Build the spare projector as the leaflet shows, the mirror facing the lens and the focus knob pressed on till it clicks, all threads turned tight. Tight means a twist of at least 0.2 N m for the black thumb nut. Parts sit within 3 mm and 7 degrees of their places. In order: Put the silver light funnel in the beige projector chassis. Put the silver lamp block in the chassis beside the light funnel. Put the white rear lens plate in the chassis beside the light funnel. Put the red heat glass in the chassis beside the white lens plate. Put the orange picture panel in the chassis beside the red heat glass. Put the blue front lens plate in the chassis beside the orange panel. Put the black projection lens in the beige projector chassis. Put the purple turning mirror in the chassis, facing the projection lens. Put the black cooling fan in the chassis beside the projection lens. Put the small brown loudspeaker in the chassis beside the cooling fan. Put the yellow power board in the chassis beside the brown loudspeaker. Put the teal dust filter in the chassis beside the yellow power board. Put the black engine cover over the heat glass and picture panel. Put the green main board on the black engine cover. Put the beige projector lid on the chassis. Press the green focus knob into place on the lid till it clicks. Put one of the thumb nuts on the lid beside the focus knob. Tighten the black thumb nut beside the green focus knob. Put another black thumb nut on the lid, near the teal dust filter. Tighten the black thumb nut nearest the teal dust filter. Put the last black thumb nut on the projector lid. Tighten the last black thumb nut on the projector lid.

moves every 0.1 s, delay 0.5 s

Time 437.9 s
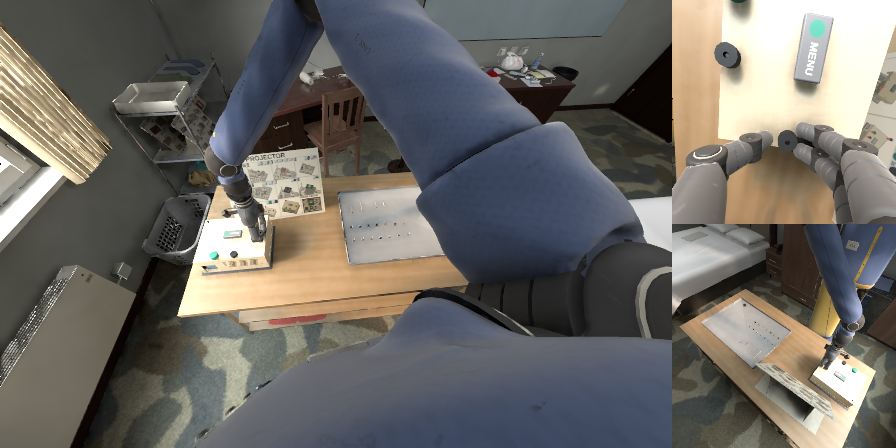C553 R424682378500600500480500598028t500474677i515524678m485524678e494511385 E474553

R499498499501553500500t500505500i500495500m500499500
R500499499500555500500t500505500i500495500
R499499499501555500500t500506498i500495499m500494498
R499499498501554500500t500514493i500489495m500487495
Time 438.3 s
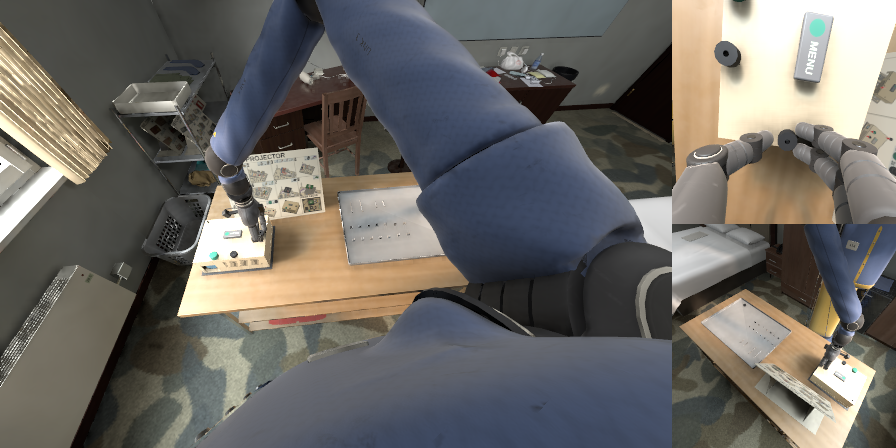C553 R425682378500600500485500599022t500477677i515522678m485522678e496512386 E474553

R499499499501553500500t500520490i500485493m500483493
R500499499500553500500t500518491m500486494
R500498499500552500500t500520491i500484494m500485495
R500498499500552500500t500522490i500483493m500484494
